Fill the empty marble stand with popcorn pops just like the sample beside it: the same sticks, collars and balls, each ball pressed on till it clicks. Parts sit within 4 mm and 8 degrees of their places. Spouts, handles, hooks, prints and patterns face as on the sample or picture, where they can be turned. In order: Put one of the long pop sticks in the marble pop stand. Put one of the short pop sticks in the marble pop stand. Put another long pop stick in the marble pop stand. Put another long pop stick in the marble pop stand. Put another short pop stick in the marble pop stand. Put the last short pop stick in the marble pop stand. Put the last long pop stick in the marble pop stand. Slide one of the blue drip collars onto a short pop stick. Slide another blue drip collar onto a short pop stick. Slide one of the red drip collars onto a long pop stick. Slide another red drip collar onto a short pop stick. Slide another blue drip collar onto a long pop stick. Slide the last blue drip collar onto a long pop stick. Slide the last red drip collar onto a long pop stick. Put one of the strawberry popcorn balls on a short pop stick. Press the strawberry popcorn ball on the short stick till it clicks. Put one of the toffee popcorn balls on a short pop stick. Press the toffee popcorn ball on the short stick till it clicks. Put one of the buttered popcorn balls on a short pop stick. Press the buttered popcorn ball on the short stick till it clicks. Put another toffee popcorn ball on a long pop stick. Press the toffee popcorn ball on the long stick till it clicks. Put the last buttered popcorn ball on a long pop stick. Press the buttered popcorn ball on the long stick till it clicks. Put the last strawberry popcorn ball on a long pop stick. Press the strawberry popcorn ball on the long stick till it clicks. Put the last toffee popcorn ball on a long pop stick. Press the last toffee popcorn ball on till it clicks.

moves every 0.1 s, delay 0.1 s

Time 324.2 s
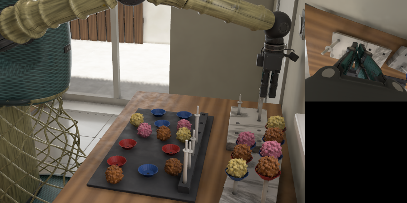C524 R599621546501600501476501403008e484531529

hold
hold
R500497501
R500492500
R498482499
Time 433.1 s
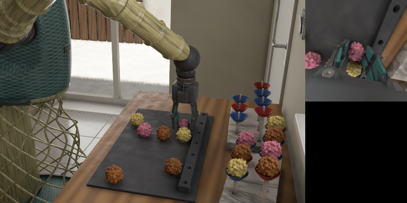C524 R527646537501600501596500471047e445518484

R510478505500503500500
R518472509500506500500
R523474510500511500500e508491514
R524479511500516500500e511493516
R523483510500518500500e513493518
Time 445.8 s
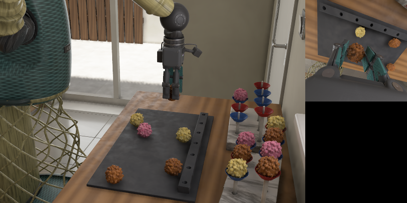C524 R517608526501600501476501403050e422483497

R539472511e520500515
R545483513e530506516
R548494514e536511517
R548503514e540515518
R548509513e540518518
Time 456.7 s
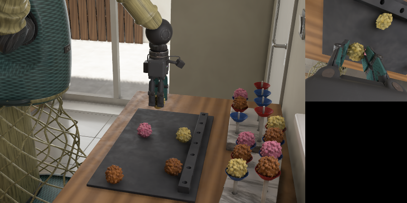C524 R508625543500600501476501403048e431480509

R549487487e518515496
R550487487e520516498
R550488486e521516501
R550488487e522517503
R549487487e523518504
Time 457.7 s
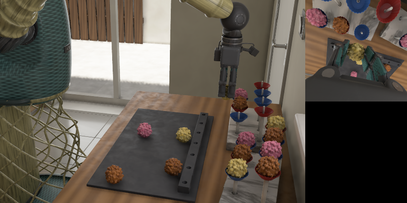C524 R562610528500600501476501403048e455501510

R524502494e516515506
R513505497
R505504499
hold
hold
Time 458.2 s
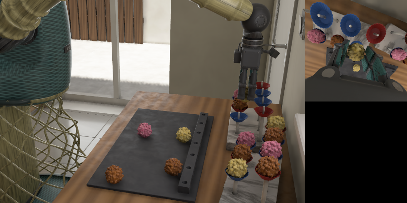C524 R574611524500600501476501403048e463508513

hold
hold
hold
R496505500
R492511500
R490515500
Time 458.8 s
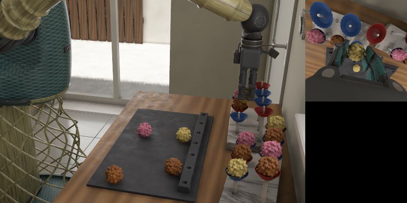C524 R574612524500600501476501403048e463508512

R492517499
R495517499
R499516500
R500515501
R500513501500500500497
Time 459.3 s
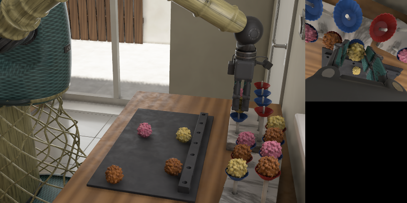C524 R571621524500600501476501403048e463510511

R500510500
R500508500
hold
R499502501500500500510
R499500501500500500508
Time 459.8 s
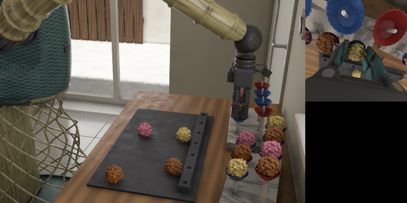C524 R571626524500600501476501403049e465512511

hold
hold
R500499500
R500492500e497499497
R500485501
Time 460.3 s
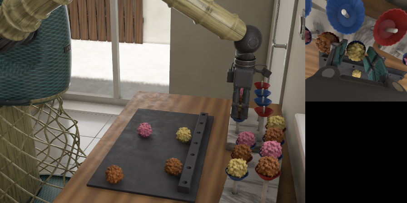C524 R571626524500600501476501403057e465512511

R500481500
R500480500
R500487501
R500496501
hold
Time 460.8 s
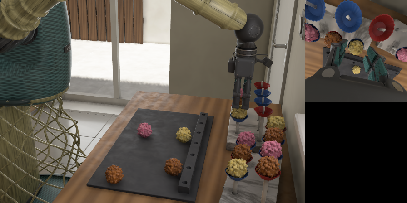C524 R571618524501600501476501403057e462509511

R500500500500500500461
hold
hold
hold
R500501500
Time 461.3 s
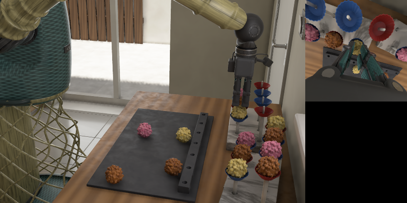C524 R571618524500600501476501403018e462509511

R500502500
R500504500
R500505501
R500507501
R500508500
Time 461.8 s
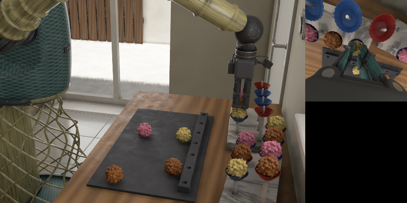C524 R571619524500600501476501403018e463509511

R500511500
R500511500
hold
hold
R499505500500500500505
R499500499
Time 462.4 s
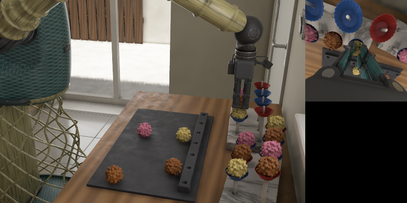C524 R571620524501600501476501403018e463510511

R498495499
R495490497
R483488491e484490487
R470491483e475486479
R461497476e469485476
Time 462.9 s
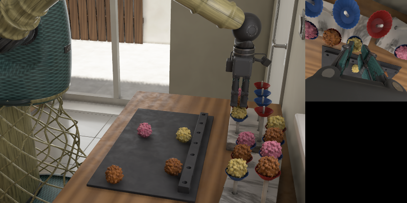C524 R567617522501600501476501403023e459506509

R456502473e466486474
R454505472500500501500e464489474
R453505472500500501536e464490475
R454506472e464492476
R454506472e463493476
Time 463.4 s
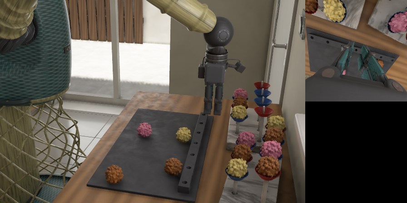C524 R543618507501600501476501403024e440499495

R454507472e462495477
R454506472e462496478
R454506472e461497479
R454506472e460499480
R454506472e459500482
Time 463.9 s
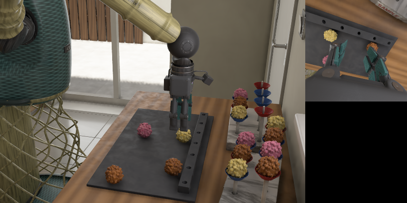C524 R518622491501600501476501403059e418496482

R454506472e458501483
R454506472e458502484
R454506472e458503485
R455507472e459504487
R456510472e461505489
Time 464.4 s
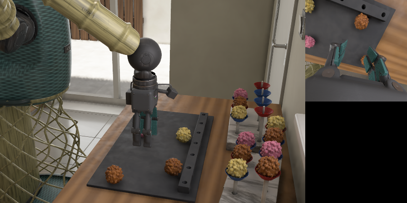C524 R492625476501600501476502403059e394498472

R461514476e469506491
R469516480e478506493
R482515488
R492512494
R498507498
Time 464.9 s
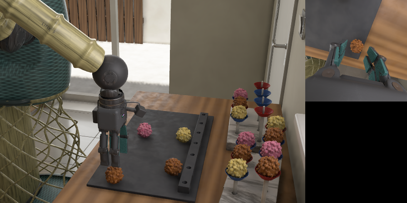C524 R474633464501600501476502403059e379502466

hold
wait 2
R500499501
hold
R500499502
hold
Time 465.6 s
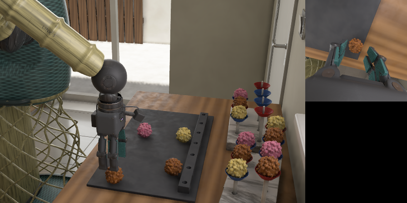C524 R473635464500600501476501403059e380502466

R500499501
hold
hold
R500506500
R501514501
R502520501e509510494
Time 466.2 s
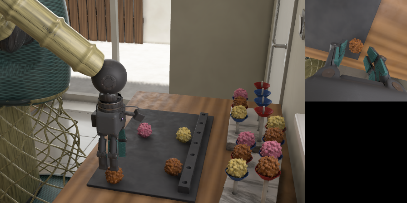C524 R473636464500600501476501403059e380502466

R501521500
R500518500
R500512501
R500507502
hold
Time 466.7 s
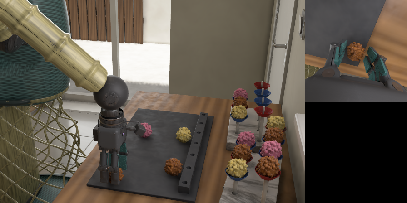C524 R474646464500600501476501403059e386506464

hold
R500500500500500500487
hold
hold
hold
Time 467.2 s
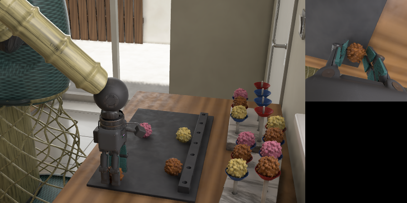C524 R474647464500600501476501403050e386507464

hold
R500499501500500500495
hold
hold
R500494501
R502488503e495496502
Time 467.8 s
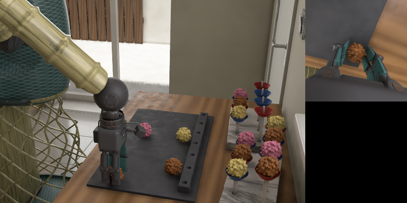C524 R474647464500600501476501403049e386507464

R511482508e500494504
R521478514e510492507
R531478521e521490510
R538480526e529491511
R541483528e533493512
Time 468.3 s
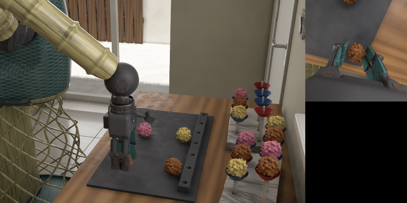C524 R482637470500600501476501403049e390503467

R542484528e534494514
R542485528e534495515
R542485528e533495516
R542485529e533496517
R541485529e533496518
